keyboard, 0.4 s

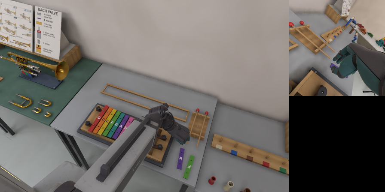R 182 914 497, 2 100 5, 96 -1 -28, 16, tips 15 32 122, 24 63 123, 6 63 123, -9 31 78, -19 32 71. Base. Camera 1000, 0 76 65, 100 -1 0

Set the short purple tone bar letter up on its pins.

> d1 s1 x1 B -30 -39 0.0
